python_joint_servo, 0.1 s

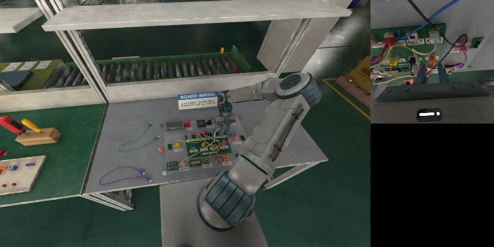R joints 54 61 47 104 131 -74 21, 425 -171 88, -50 0 -87, -1 -100 0, 27. Torso joints 599. Base. Camera -3 138 803, 60 -10 -79, -16 -99 0
arm.servo_j([0.943, 1.066, 0.829, 1.811, 2.283, -1.288, 0.362])
arm.gripper.move(0.027)
torso.move(0.599)
base.move(0.000, 0.000, 0.000)

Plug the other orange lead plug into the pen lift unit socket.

arm.servo_j([0.984, 1.006, 0.884, 1.835, 2.311, -1.301, 0.358])
torso.move(0.597)
